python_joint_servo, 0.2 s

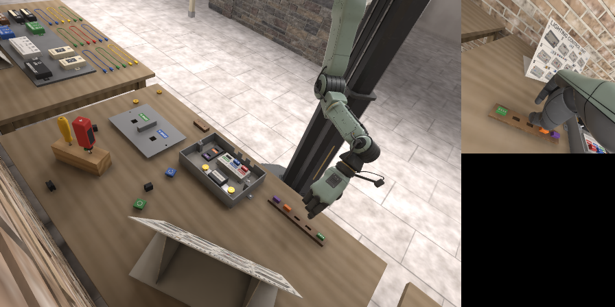R joints -93 18 78 -36 -72 59, 156 604 109, 8 5 -100, 78 61 9, 12, tips 20 34 149, 21 78 150, 8 52 90, -13 48 80. Torso joints 831. Base. Camera 581 1076 835, -14 -69 -71, -99 2 17
arm.servo_j([-1.623, 0.309, 1.365, -0.621, -1.264, 1.024])
arm.gripper.move(0.012)
arm.move_thumb(0.020, 0.034, 0.149)
arm.move_index(0.021, 0.078, 0.150)
arm.move_middle(0.008, 0.052, 0.090)
arm.move_ring(-0.013, 0.048, 0.080)
torso.move(0.831)
base.move(0.000, 0.000, 0.000)

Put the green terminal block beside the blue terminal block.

arm.servo_j([-1.683, 0.405, 1.180, -0.653, -1.225, 1.133])
arm.gripper.move(0.011)
arm.move_index(0.021, 0.077, 0.150)
arm.move_ring(-0.013, 0.048, 0.079)
